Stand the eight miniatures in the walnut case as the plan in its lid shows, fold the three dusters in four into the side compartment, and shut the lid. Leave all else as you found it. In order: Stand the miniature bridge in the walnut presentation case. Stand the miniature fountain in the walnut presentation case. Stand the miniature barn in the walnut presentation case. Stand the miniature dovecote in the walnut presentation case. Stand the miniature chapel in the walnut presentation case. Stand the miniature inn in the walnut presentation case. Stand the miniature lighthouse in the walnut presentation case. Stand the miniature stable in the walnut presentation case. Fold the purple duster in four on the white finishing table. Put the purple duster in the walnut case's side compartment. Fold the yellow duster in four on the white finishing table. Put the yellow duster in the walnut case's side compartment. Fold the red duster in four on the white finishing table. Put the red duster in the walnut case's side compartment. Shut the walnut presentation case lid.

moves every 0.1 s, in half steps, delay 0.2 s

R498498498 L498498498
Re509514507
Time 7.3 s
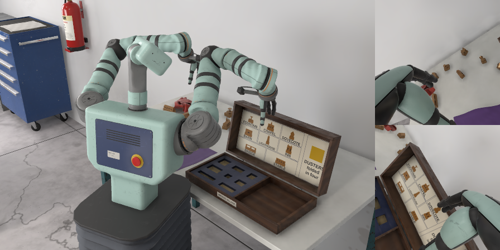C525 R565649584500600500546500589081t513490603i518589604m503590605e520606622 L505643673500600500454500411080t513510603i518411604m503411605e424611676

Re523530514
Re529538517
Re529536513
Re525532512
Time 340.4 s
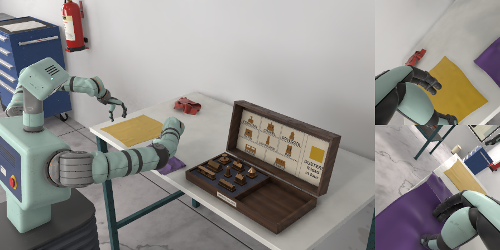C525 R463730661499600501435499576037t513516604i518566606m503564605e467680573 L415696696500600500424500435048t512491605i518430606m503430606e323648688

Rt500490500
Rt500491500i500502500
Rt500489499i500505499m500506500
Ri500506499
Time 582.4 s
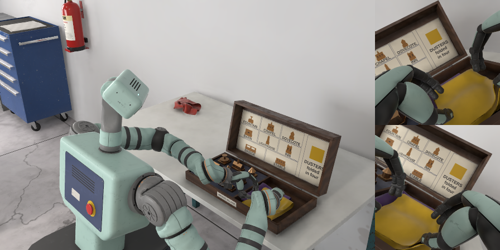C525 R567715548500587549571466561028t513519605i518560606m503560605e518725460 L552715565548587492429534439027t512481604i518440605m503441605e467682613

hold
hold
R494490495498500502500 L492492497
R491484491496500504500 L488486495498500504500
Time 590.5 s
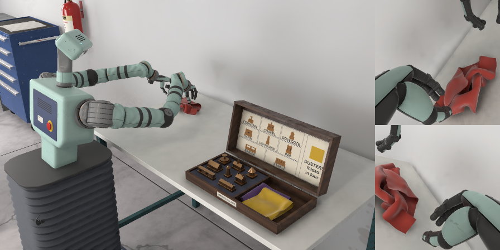C525 R502706771512597520552477583020t512523605i517556605m503556605e467686673 L470707802522597509411524461020t512477604i518444605m504445605e366677783

L499498506
hold
hold
hold
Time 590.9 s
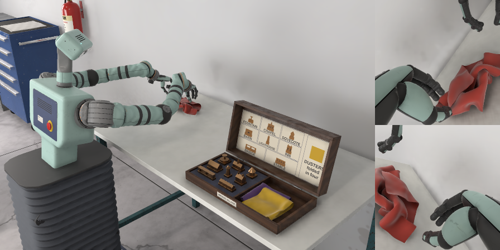C525 R502707774513597521550476583020t512523605i517556605m503556605e466685675 L471707805523597510411525463020t512477604i518444605m504445605e366677783

R498496498
L498496496
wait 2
R498500500502500498500 L502500496
R500504504504500498500 L507504495500500498500
R501508510504498498500 L513508491503502494500
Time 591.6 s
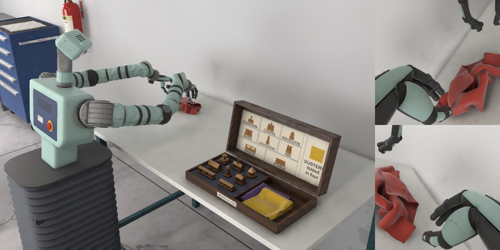C525 R502708774513597521550475583020t512523605i517556605m503556605e466685675 L471708805523597510411525463020t512477604i518444605m504445605e367677783

R503512512506498497500 L517512489503502492500
R505514516510498495500 L521516490503502490500
R504518520511498493500 L523518490505502488500
R504520522511498493500 L525520488505502488500
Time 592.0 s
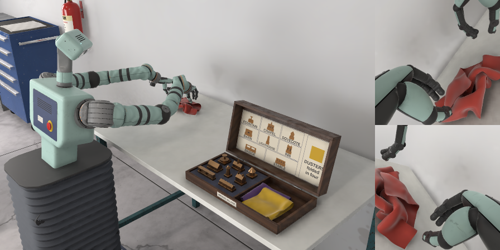C525 R503711778515595526548470582020t512523605i517556605m503556605e464685677 L475711804528595511412530464020t512477604i518444605m504445605e369680781

R504520520513498493500 L525522488505502488500
R504522518513498493500 L523524488505502488500
R503526516511498493500 L519526490505502488500
R501528510511500493500 L511528493505502488500
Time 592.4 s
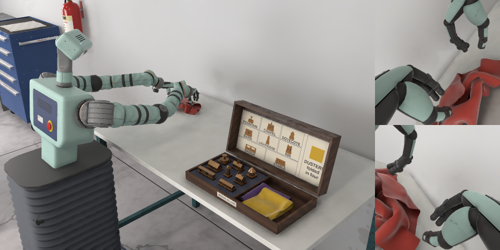C525 R505716784519592534546461580020t512523605i517556605m503556605e461686680 L481716802536592514414538467020t512477604i518444605m504445605e372685778

R500532504510500495500 L505532494505500488500
R498530500506500497500 L502530498503500492500
R496526498504500496500 L500528496500500496500
R496522496 L498522496
